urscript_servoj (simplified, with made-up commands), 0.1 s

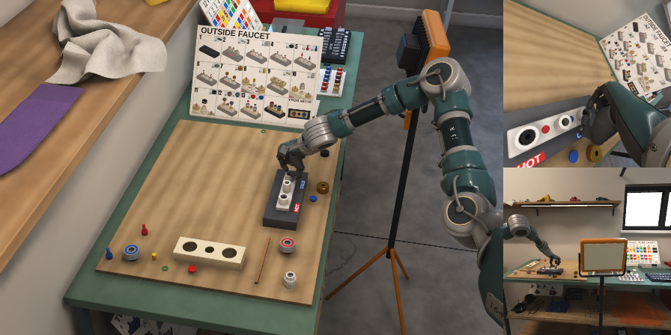R joints 48 129 -87 100 67 -41 81, 147 -721 72, -1 0 -100, 8 -100 0, 6, tips 17 31 107, 18 60 107, 6 44 64, -10 41 56, -22 41 51. Torso joints 681. Base. Camera 895 458 1152, -37 -70 -60, -88 47 0
servoj([0.8360, 2.2566, -1.5108, 1.7534, 1.1764, -0.7231, 1.4196])
rq_move(239)
set_thumb([0.017, 0.031, 0.107])
set_index([0.018, 0.060, 0.107])
set_middle([0.006, 0.044, 0.064])
set_ring([-0.010, 0.041, 0.056])
set_little([-0.022, 0.041, 0.051])
set_torso([0.681])
set_base([0.000, 0.000, 0.0000])

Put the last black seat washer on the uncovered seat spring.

rq_move(223)
set_thumb([0.017, 0.027, 0.107])
set_index([0.017, 0.064, 0.107])
set_middle([0.006, 0.044, 0.063])
set_ring([-0.010, 0.042, 0.056])
